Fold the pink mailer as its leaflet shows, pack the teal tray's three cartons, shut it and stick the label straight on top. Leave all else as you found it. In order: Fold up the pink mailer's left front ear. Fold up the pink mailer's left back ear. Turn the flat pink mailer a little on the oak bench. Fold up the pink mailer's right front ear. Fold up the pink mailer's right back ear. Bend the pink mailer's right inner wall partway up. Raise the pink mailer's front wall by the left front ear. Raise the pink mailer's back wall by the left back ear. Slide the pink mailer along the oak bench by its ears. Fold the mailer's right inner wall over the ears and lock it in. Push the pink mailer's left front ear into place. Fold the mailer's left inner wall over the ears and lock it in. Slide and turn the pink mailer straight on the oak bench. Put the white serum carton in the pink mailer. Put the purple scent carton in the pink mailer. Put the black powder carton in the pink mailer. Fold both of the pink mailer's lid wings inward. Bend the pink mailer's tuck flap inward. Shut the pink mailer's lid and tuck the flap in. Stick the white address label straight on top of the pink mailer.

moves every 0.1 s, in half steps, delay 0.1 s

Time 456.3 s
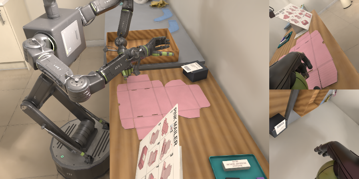C539 R541649498599514501497508600096t515488623i521606624m504606625r487607622l472604602e441641422 L479707530503599486478514596029t516484607i516423608m506456574r490460566l479461560e486604606

R475644442513528584500e493524500
R457630452513524581500e494522501
R444614462513518577500e493524503 L497498501
R439596469511514569500e495520504
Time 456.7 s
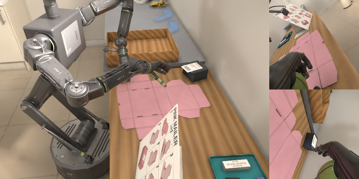C539 R534682486571570489515501599096t515488623i521606624m504606625r487607622l472604602e439647422 L480707530503599486478514596029t516484607i516423608m506456574r490460566l479461560e486604606

R439578476510510563500e498516506
R442560480510508556500e500516507
R449542484508504548500e500514507
R451532488508502540500
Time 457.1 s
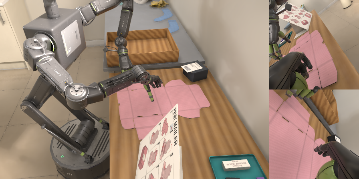C539 R519699481532594492522501598096t515488623i521606624m504606625r487607622l472604602e437651423 L479707530503599486478514596029t516484607i516423608m506456574r490460566l479461560e486604606

R458522492508500536500
R464514494507500530500
R469508497507500523500
R477504499507500516500
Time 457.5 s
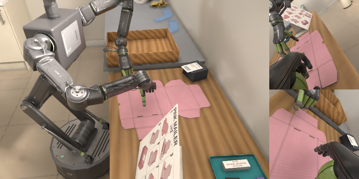C539 R510705479507600498522501598096t515488623i521606624m504606625r487607622l472604602e438653424 L479707530503599486478514596029t516484607i516423608m506456574r490460566l479461560e486604606

R485502498503500511500
R491500499501500506500
hold
hold
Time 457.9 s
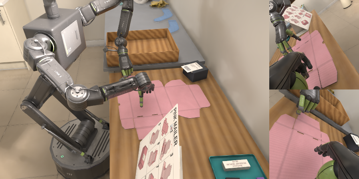C539 R507705479500600500522500598096t515488623i521606624m504606625r487607622l472604602e437654424 L479707530503599486478514596029t516484607i516423608m506456574r490460566l479461560e486604606

hold
hold
hold
R497496501
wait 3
L507472497
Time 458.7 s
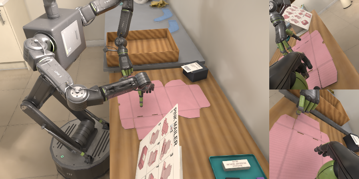C539 R507705479500600500522500598096t515488623i521606624m504606625r487607622l472604602e437654424 L479707530503599486478514596029t516484607i516423608m506456574r490460566l479461560e486604606

L517444492
L525424490
L528412489
L529406488
